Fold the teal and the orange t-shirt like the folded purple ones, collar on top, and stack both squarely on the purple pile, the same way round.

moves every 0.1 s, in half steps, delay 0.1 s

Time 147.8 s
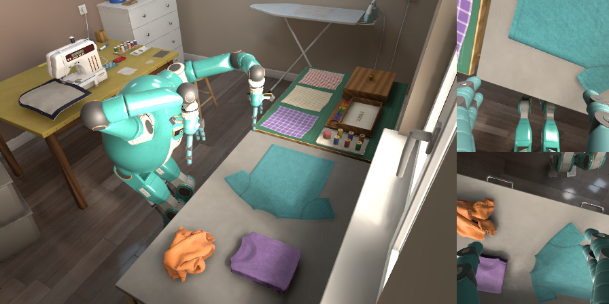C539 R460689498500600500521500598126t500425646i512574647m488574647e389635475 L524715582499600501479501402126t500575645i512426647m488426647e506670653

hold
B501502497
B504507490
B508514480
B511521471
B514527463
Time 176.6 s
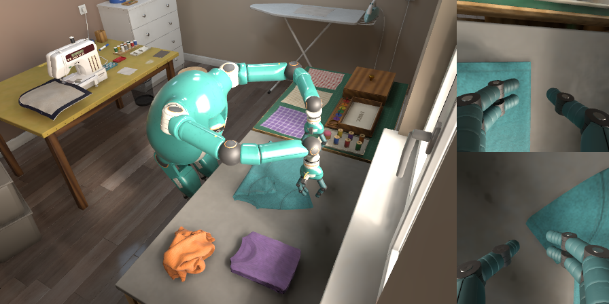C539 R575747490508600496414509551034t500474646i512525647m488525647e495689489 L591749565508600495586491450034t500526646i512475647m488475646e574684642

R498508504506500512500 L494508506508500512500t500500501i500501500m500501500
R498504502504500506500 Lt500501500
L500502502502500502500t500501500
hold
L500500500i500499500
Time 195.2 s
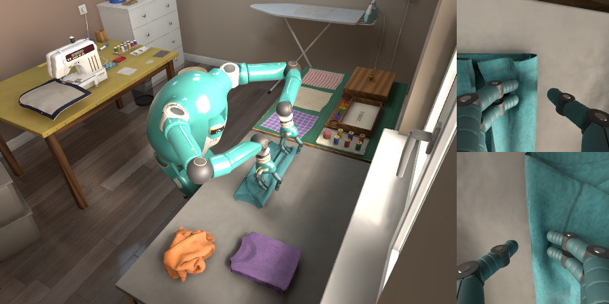C539 R536756509522597488417526549037t500472646i512526646m488526647e467692469 L569758572522597487583474451037t500527645i512473646m488474647e574687651

R512500494 L512500494
R512500494498500500500 L512500494
R514500492 L512500492
R514502492 L512500492
R510500494 L510500494
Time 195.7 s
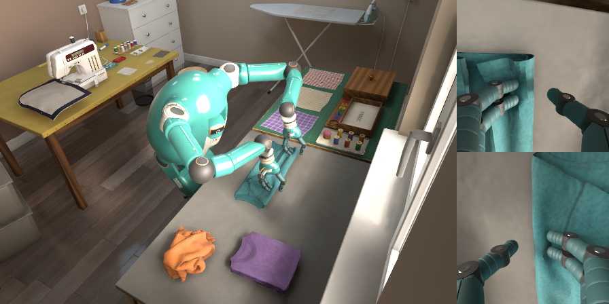C539 R540756508522597487417526549037t500472646i512526646m488526647e468692469 L572758570522597487583474451037t500527645i512473646m488474647e574687650

R506500496 L506500496
R504500498 L504500498
hold
L500500500
hold
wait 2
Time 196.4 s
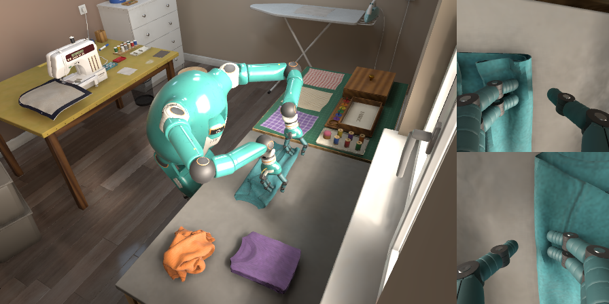C539 R541756507522597487417526549037t500472646i512526646m488526647e469693470 L573758570522597487583474451037t500527645i512473646m488474647e574687650

R502500498 L502500498
R506500496 L504498498
R510500494 L508498496
R512500494 L512498494
R512500492 L512500492
R512500492 L510500492
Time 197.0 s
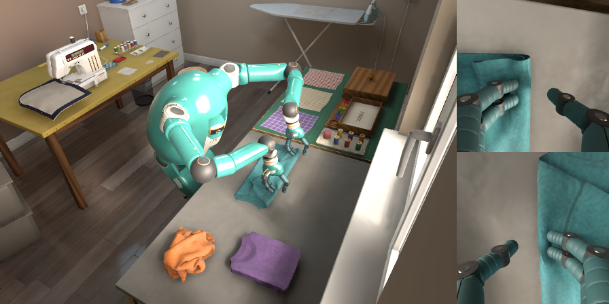C539 R543756505522597487417526549037t500472646i512526646m488526647e470693470 L575758568522597487583474451037t500527645i512473646m488474647e575687649

R512500492 L512500492
R512500494 L512500492e500494492
R510500494 L510500494
R508500496 L508500496
hold
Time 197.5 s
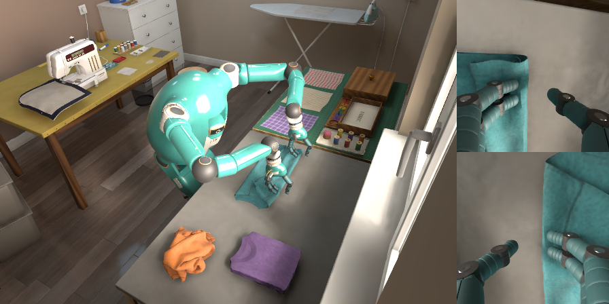C539 R546756504522597487417526549037t500472646i512526646m488526647e471693471 L578758567522597487583474451037t500527645i512473646m488474647e575687647

L502500500
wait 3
R500502498
hold
R500500500
R500494500 L500496500
R502486500502500502500 L500488500502500502500
R502478500504500504500 L500478500504500504500
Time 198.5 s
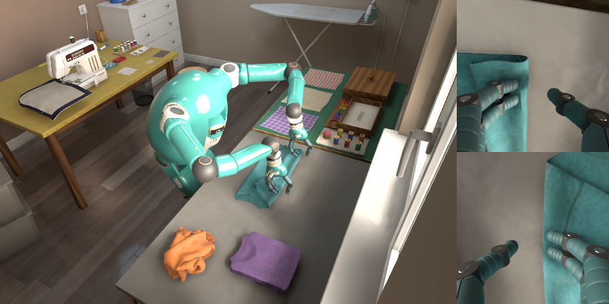C539 R546756504522597487417526549037t500472646i512526646m488526647e471693471 L578758567522597487583474451037t500527645i512473646m488474647e575687647

R500472500504500506500 L500472498504500506500
R500466498504500508500 L500470498504500506500
R502466498504500508500 L502470500504500506500
R502472500502500506500 L502474500502500506500
R500478500502500504500 L500480500502500504500
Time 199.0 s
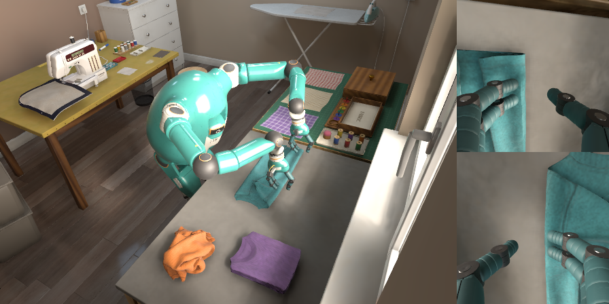C539 R546747504516598491415519550037t500472646i512526646m488526647e473688471 L578750566517598490585481450037t500527645i512473646m488474647e574683646

R500488500e500488500 L500490500502500502500
L500496500
hold
hold
hold
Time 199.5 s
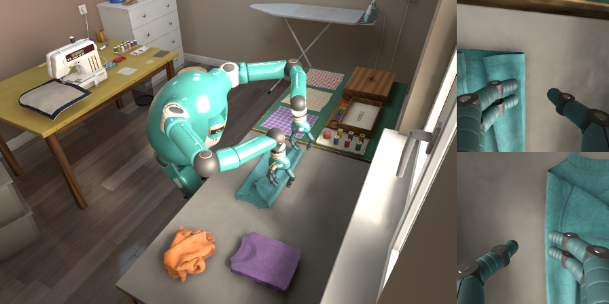C539 R546745504515598491415517550037t500472646i512526646m488526647e473687471 L578748567515598491585482450037t500527645i512473646m488474647e574682646

B500497500
B500490500
B500483500
B500476500
B500471500
B500468500
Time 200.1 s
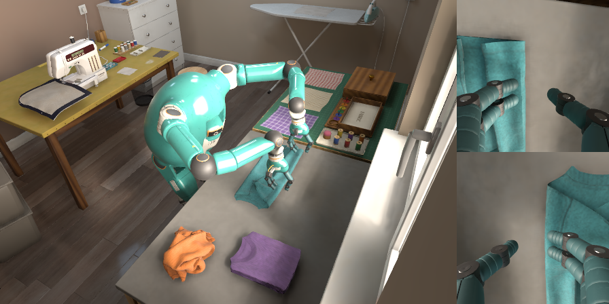C539 R542745497515598491415517550037t500472646i512526646m488526647e468687463 L574748560515598491585482450037t500527645i512473646m488474647e570682638

B500468500
B500470500
L500500500 B500474500
R500500502 B500480500
B500487500
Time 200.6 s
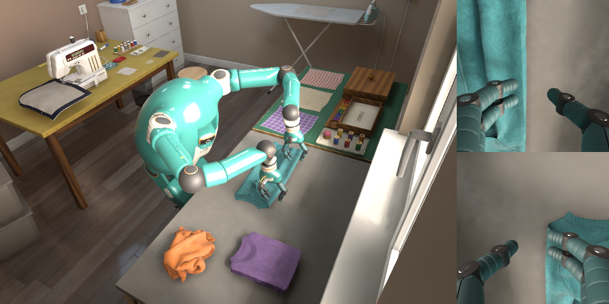C539 R535745484515598491415517550037t500472646i512526646m488526647e462687452 L567748547515598491585482450037t500527645i512473646m488474647e563682626

hold
hold
hold
R490498506502506500500 L498498494502506500500 B500499500
R478496510502514502500t500501500 L494494486502514502500
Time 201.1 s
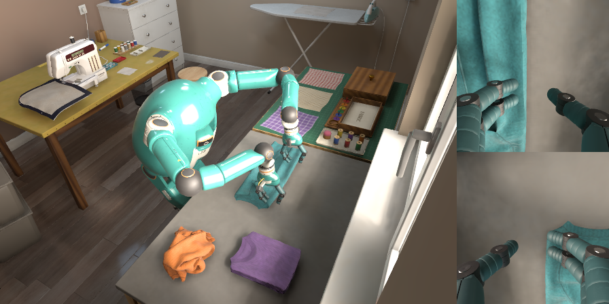C539 R533745481515598491415517550037t500472646i512526646m488526647e459687448 L565748544515598491585482450037t500527645i512473646m488474647e561682623

R466494514504524504500 L490490476504522504500i500501500
R460494521506530504500 L490488472506530504500i500500501
R456494523506532504500i500499500m500499500 L488488472506532504500t500496499i500502499m500503499
R456496523506532506500t500501500 L484490470506532504500t500499500i500500501m500501500
R458496521506532506500 L484490468506532504500t500497500i500503500m500502500
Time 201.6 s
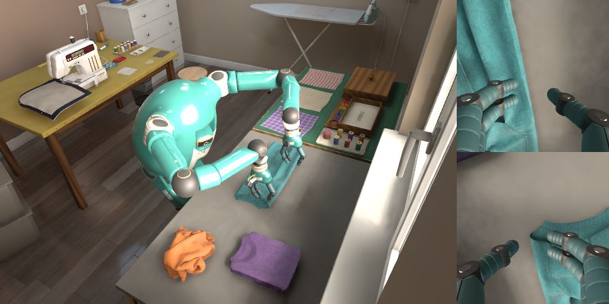C539 R523744486510599493430512570036t500473646i512526646m488526647e456686447 L562745537510599493571488430034t500526645i512474646m488475646e561682615

R462496521506532506500 L484492466506532504500t500501500i500499500m500499500
R466496520506532504500i500499500m500499500 L482494466506532504500i500501499m500501500
R468498518506532504500t500501500 L482494466506532504500t500500501i500501500m500500501
R470500518506532506500t500504499i500497499m500497499 L480496464506530504500m500501500
R472500518506532506500t500501500i500501500m500500501 L478496464504530504500t500501500i500499500m500500501
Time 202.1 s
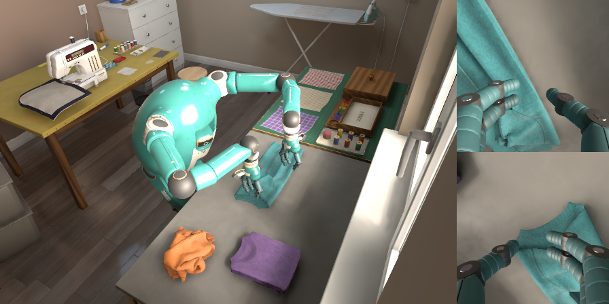C539 R513743491504600496453506588033t500474645i512525646m488525646e454686446 L558743528504600496547495412033t500526646i512475646m488475647e559682604

R476498516506530504500i500499500m500499500 L480498464506532504500t500499500i500501500m500501500
R480498516506530504500 L480498464506532504500
R484500514506532504500e496494498 L477500462506532502500t500499500i500501500
R486502514506532502500 L475502462506532500500
R486502514506532498500 L473504460506532500500
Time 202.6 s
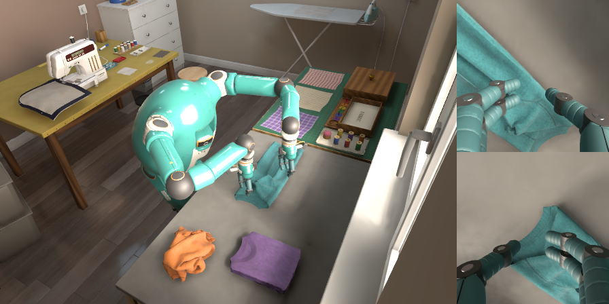C539 R507743496500600501481499598031t500475645i512524646m488524646e452686445 L552743518500600501519501402032t500525646i512476646m488476647e555682591

R486504512506532498500 L473504460504532498500
R486504512506532500500 L471504460504532498500
R488506512508532500500 L469506458506532498500
R488506510506532498500 L465508456506532498500
R490508510506532498500 L463510455506532498500
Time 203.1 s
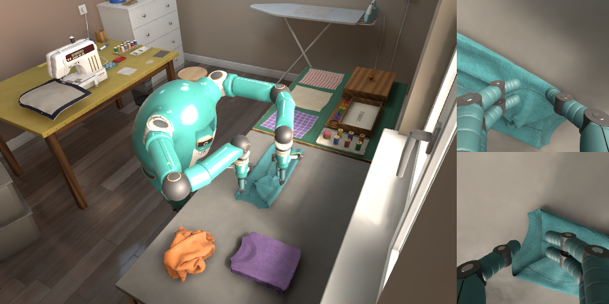C539 R503744499502600506511494599031t500475645i512523646m488524646e449687443 L544744507502600506489507401032t500525646i512476646m488476647e547683576

R492508510506532500500 L463512457506532500500
R492510510506532500500 L463514455506532500500
R494510510506532500500 L461514453504532498500
R496510508506530500500 L459512455504530498500
R498510506506526498500 L466510464504524498500
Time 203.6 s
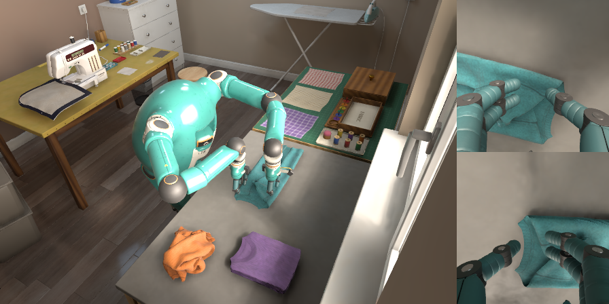C539 R501746502505599510540489591031t500475645i512523646m488524646e446689443 L533747495505599511460512409032t500525646i512476646m488476647e535685562

R500508504504518498500 L476510474502518500500
R500502502502510500500 L488506486500510500500
R500500502
hold
hold
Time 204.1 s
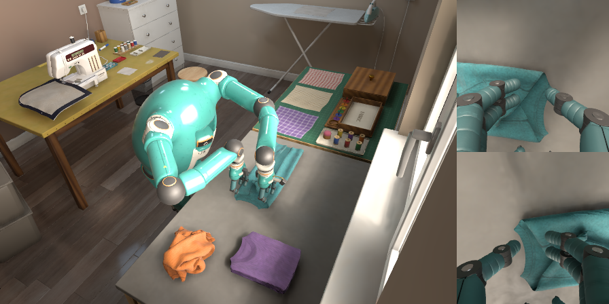C539 R501748503507599512550486585031t500475645i512523646m488524646e445689442 L529749490507599512450513415032t500525646i512476646m488476647e531685558

R496506498500498500500t500501500 L496504498t500499500m500501500
R492512494500496500500t500504499i500498500m500497500 L494512496t500497500i500503500m500503500
R490518490498494498500t500502500 L492520496t500495499m500504499
R488522490498492498500t500505499i500497499m500496499 L492524496t500497500m500503500
R490524494500492500500t500501500i500498500m500498500e490500498 L492526496t500496499i500502499m500503499
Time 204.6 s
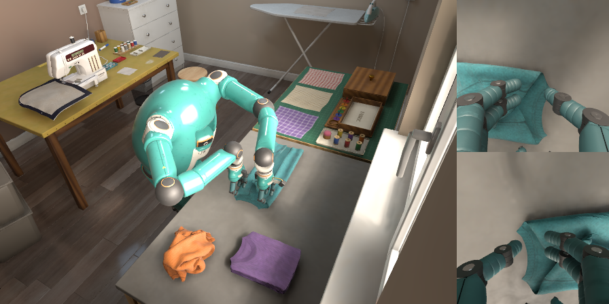C539 R500751501507599512547486587027t500478645i512522646m488522646e443691442 L528752489507599511450513414026t500522645i512478646m488479646e529687557

R494526496500494500500t500505498i500496499m500496499e492506498 L494528498t500492497i500506498m500506498
R500528498t500499501i500499501m500500501e498512500 L498528500t500501500i500501500m500501500
R500530500t500503500i500498500m500498500 L502528500t500503501m500499501
R500524500t500498501i500502501m500501501 L502524500
R500516500i500501500 L500518500i500499501
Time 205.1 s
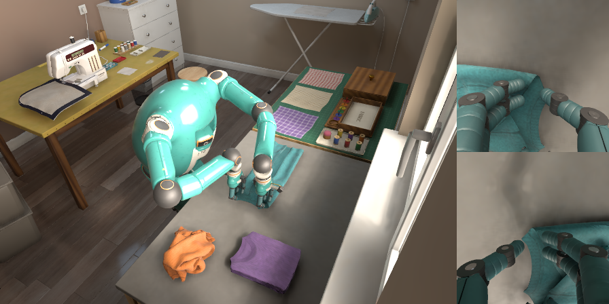C539 R499758501507599512544486589021t500481645i512519646m488519646e442693442 L527759489507599511450513414022t500520645i512481646m488481646e528691556

R500508500
hold
hold
Rt500499501
Ri500499501
Rt500498501
R500504500
R500506500i500499500
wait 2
Rt500497501i500499499
Rt500501500i500497499m500498499 L500502500502500500500t500498499i500503499m500502499
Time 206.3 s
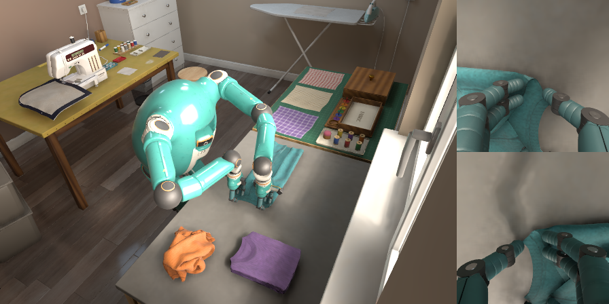C539 R499759501507599511544487589023t500480645i512520647m488520647e442694442 L527761489507599511450513414023t500521645i512480647m488480647e528692556

R500506502504500498500t500505499i500494499m500495499 L502502502504500498500t500492498i500507498m500507498
R502506504t500510496i500491497m500491497 L502504502504500498500t500485494i500512496m500512496
R502506506506498498500t500517493i500486495m500487495 L504502502504500498500t500480491i500515494m500516494
R502504506506500496500t500518492i500485494m500485494 L504502504504500498500t500484493i500514495m500513495
R502502504504500496500i500488496 L502500504504500496500t500490496i500510497m500510497
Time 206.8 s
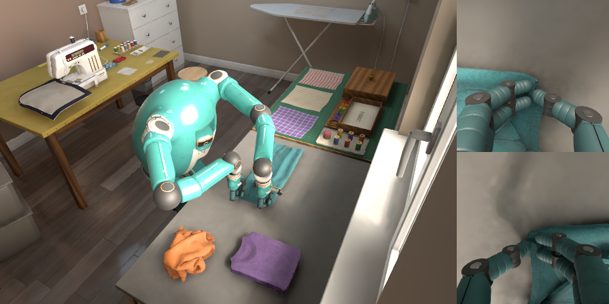C539 R499760502509599515544483588000t500495639i512506642m488507642e441695441 L527761490508599515450517415000t500504639i512492643m488494642e526692555

R502502504504500498500t500508497i500492497m500492498 L502502504504500496500t500493498i500509497
R502500502504500498500t500507498i500493498 L502502502504500498500t500492497i500510497m500507498
R502500502504500498500i500493498m500493499 L502504504504500498500i500510496m500507498
R502502504504500498500t500508497i500492498m500493498 L502502504504500498500t500491496i500511496
R502502504504500498500t500509496i500491497m500492497 L504502504504500498500m500507498
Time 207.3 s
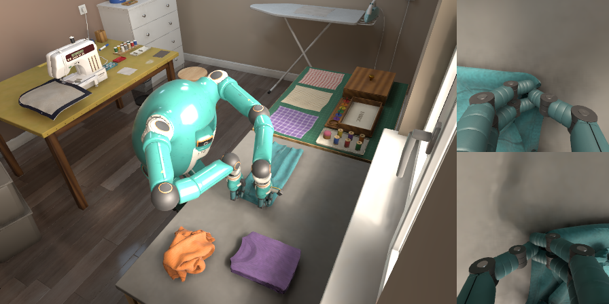C539 R500761503511598518543479588000t500498640i512504643m488503643e439695441 L528761491511598518451521416000t500503640i512493644m488498642e525692554

Ri500490496m500492497 L502504502t500490495i500511495m500507497
Rt500510496m500492497 Lt500489495i500512495m500507497
Rt500510495i500490495m500491496
Ri500489495 Lm500507497
Rt500510495m500491496 Lt500489494i500513494m500508497
hold
Lt500488494
Rt500511494i500488495m500490496 Lm500508496
R502498500 L502500500i500514494m500509496
R502494502498500502500m500490495 L502496502498500502500
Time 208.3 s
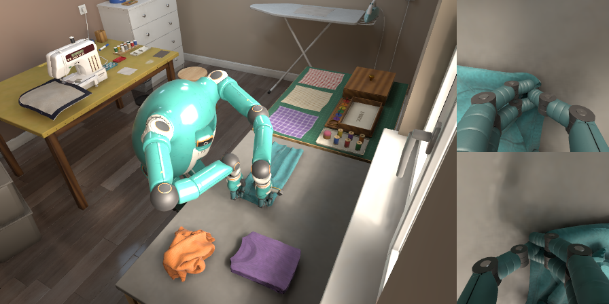C539 R500760503511597519543478587000t500499641i512503644m488502644e439695441 L528761491511597519451523416000t500502641i512494645m488499643e524692554

R504488504496500502500t500512494i500488494m500489495 L504490506494500502500
R504480508494500502500i500488494 L506482508494500504500t500487493i500514493m500510495
R506474508492500504500 L506476508494500504500i500514493
R506474508492500504500t500512493i500487494m500489494 L504476508492500504500i500510495m500510495
R506476508492500504500 L506476510492500504500m500510495
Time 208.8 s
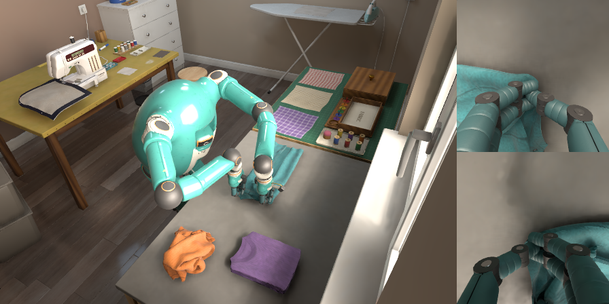C539 R501756504509598515544482588000t500500641i512502645m488502644e443694442 L529758492509598515450518415000t500500641i512498644m488499643e529690557

R504476510494500504500t500513493 L506476510494500506500t500489494
R506478508494500504500m500488494 L504478508494500504500i500511495
R504484506496500504500i500487493 L502484506496500504500
R502490504 L502490504
R502496500498500500500i500486493 Lm500510495
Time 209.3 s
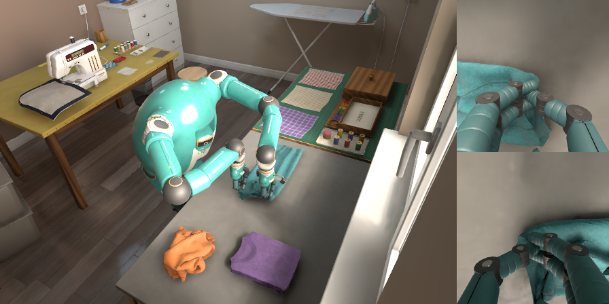C539 R502750506505599510544489589000t500500642i512502645m488501644e450691444 L530752495505599509450511414000t500499641i512498644m488500643e537687563

Rt500513492 L500498500498500500500
hold
Rt500508495i500490495m500492496 Lt500488493
Rt500502499i500496498m500497499
Rt500495502i500501501m500502501 L500500500i500512494
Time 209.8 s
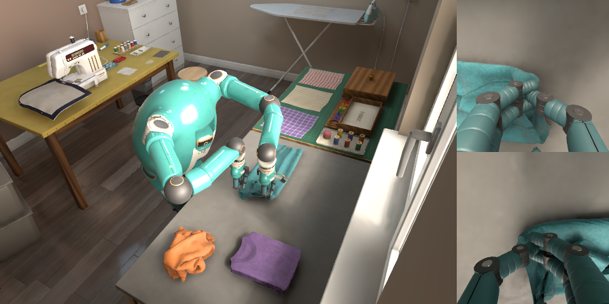C539 R502750506506599509544490589000t500500642i512502645m488502645e450691444 L530751495505600508450510414000t500499641i512498644m488500643e537686564

Rt500495502i500501501m500503501
Ri500501501m500503501 L500502498
R500502498t500494502i500503500m500505501 L498506496
R500504494498498502500t500489502i500509500m500510501 L494514492498500500500
R500506492t500489502i500510501m500510501 L492518488498500502500
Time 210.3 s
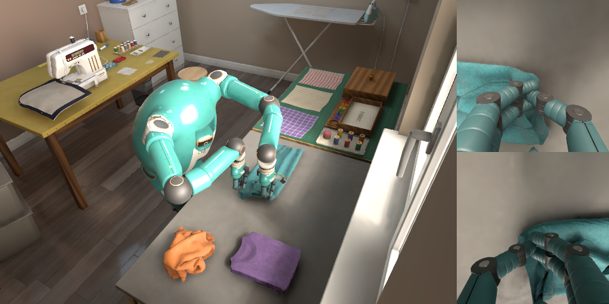C539 R502750506505600508544490589000t500492644i512507646m488507646e450691444 L530753494505600508450509414000t500499641i512499644m488500643e536687563

R500506492498496502500t500490501i500510501m500509501 L492522486498500502500
R498506492498496502500i500507500m500506500 L490522484
R498506492t500495500i500505500m500505500 L490520486498500500500
R498504494498498500500 L494514488
R500502496i500502500 L496510492498500502500
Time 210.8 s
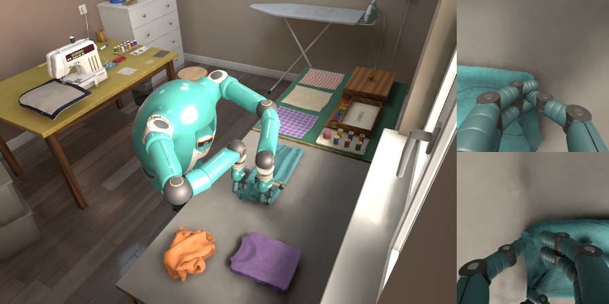C539 R502752503504600507541492591019t500481645i512517647m488518647e450691444 L527758490504600507450508414000t500499641i512499644m488500643e533690560

Rt500500501
hold
Rt500501500 Lm500510495
hold
Rt500498500i500501500m500501500 L500498500t500491495i500510495m500509496
Rt500498500 L500496500t500499499i500502498m500501499
Rt500496500i500503500m500503500 L500492500t500512503i500490501m500489502
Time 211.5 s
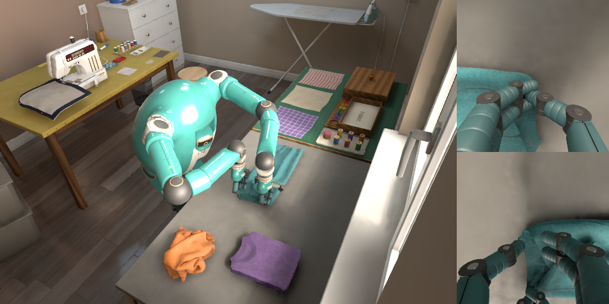C539 R502752503504600506541493591021t500481645i512518647m488519647e450691444 L527758490503600506449507414000t500499641i512499644m488500644e533691560

L500492500t500516504i500487502m500485503
Rt500496500i500504500m500504500 L500492500m500487503
L500492500t500513503i500489502m500488502
R498500498t500497500i500504500m500504500 L500492498t500509501i500492501m500492501
L500494498t500508500i500492500m500492500
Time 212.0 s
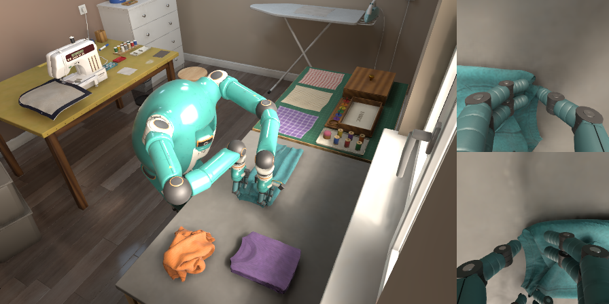C539 R502752503504600506541493591030t500476646i512523647m488523647e450691444 L527756490503600506450507414012t500515645i512486646m488486646e533690560

Rt500496500i500504500m500504500 L498494500t500506500i500494500m500494500
Rt500497500 L500492500t500506500i500494500m500493500
Rt500496500i500504500m500504500 L500492500t500507500i500493500m500493500
L500492500t500506500i500494500m500494500
Lm500496500
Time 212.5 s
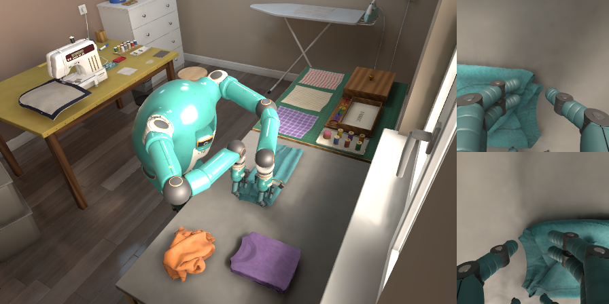C539 R502752503504600506541493591040t500471646i512528647m488528647e449691444 L527754489503600506449507414036t500527645i512474647m488474647e533688560

L500498500t500502500
Li500499500
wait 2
R504504502 L502504506
R508508504 L504508512
R510514506 L506514516
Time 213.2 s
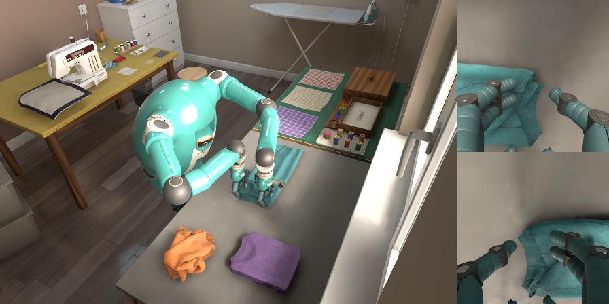C539 R502752503504600506541493591042t500470646i512529647m488529647e450692444 L527754490503600506450507414042t500530645i512471647m488471647e534689561

R510520506 L506518516
R506524504 L504522512
R502524502 L502526506
R500522502 L502522500
R500518500 L500516500
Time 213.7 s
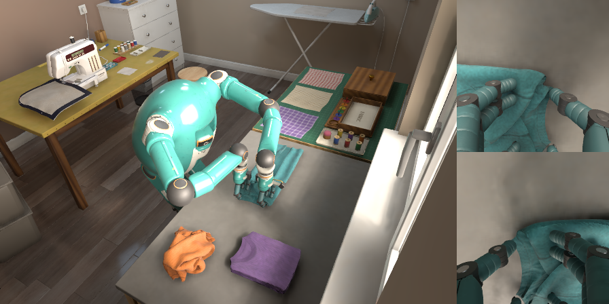C539 R504757504504600506541493591042t500470646i512529647m488529647e452695445 L528759493503600506449507414042t500530645i512471647m488471647e536691563

L500510500
R500504500
hold
Rm500500499
Rt500503500i500497499m500497499 Lt500498501i500502500m500502500
Rt500506499i500495499m500495499 Lt500495499i500505499m500505499
Rt500512497i500490498m500490498 L500506502502500498500t500488497i500510498m500510498
